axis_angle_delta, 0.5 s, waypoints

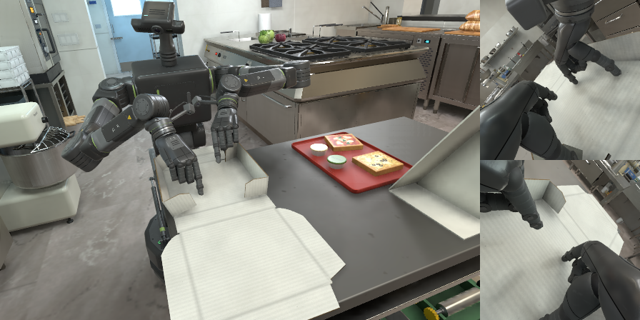R 614 -65 864, 1 1 -100, 93 36 1, 68, tips 15 -11 123, 15 102 125, 6 44 75, -10 40 66, -21 39 60. L 564 50 897, 33 -7 -94, -82 47 -32, 73, tips 16 13 123, 15 -105 124, 6 -43 74, -10 -40 66, -21 -39 60. Base. Camera 1316 -151 1279, -84 28 -46, 35 94 -6

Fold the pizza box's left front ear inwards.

right position: -0.2 -0.2 4.3; rotation: -0.18 0.52 -0.84 0.9; gripper: 4.3; thumb: 0.0 1.9 -0.6; index: 0.0 -1.5 -0.5; middle: 0.0 0.0 0.0; ring: 0.0 0.0 0.0; little: 0.0 0.1 0.0
left position: -2.8 0.1 0.7; rotation: -1.00 -0.02 0.01 4.7; gripper: 7.1; thumb: -0.1 -0.2 0.0; index: 0.0 0.0 0.0; middle: 0.0 0.0 0.1; ring: 0.0 0.0 0.0; little: 0.0 0.0 0.0
base: 0.0 0.0 0.0
